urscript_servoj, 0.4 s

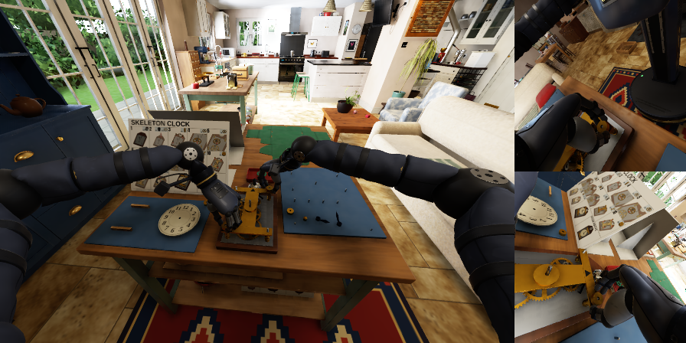R joints 93 26 -95 85 84 -51 14, 610 -10 85, 0 -1 -100, 66 75 0, 29, tips 15 25 124, 24 69 125, 7 69 125, -10 40 66, -21 39 60. L joints 96 46 -98 102 127 -69 -69, 440 118 84, 0 0 -100, 46 89 0, 16, tips 16 -31 124, 24 -61 125, 6 -63 125, -10 -42 56, -22 -41 51. Torso joints 576. Base. Camera 137 5 509, 80 5 -60, 6 -100 0
servoj([1.6237, 0.4515, -1.6566, 1.4868, 1.4685, -0.8866, 0.2438]) # right
rq_move(179) # right
set_thumb([0.015, 0.025, 0.124]) # right
set_index([0.024, 0.069, 0.125]) # right
set_middle([0.007, 0.069, 0.125]) # right
set_ring([-0.010, 0.040, 0.066]) # right
set_little([-0.021, 0.039, 0.060]) # right
servoj([1.6681, 0.8036, -1.7123, 1.7878, 2.2189, -1.2109, -1.2074]) # left
rq_move(213) # left
set_thumb([0.016, -0.031, 0.124]) # left
set_index([0.024, -0.061, 0.125]) # left
set_middle([0.006, -0.063, 0.125]) # left
set_ring([-0.010, -0.042, 0.056]) # left
set_little([-0.022, -0.041, 0.051]) # left
set_torso([0.576])
set_base([0.000, 0.000, 0.0000])

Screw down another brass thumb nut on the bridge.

servoj([1.4533, 0.3388, -1.3598, 1.1393, 1.8341, -1.2040, -0.7858]) # right
set_thumb([0.014, 0.026, 0.124]) # right
set_index([0.024, 0.068, 0.125]) # right
set_little([-0.021, 0.039, 0.059]) # right
servoj([1.6247, 0.5956, -1.6639, 1.5819, 2.2532, -1.6167, -1.7276]) # left
rq_move(253) # left
set_thumb([0.016, -0.047, 0.118]) # left
set_index([0.022, -0.052, 0.122]) # left
set_middle([0.006, -0.054, 0.122]) # left
set_ring([-0.011, -0.042, 0.056]) # left
set_little([-0.021, -0.041, 0.051]) # left
set_base([0.000, 0.000, -0.0001])
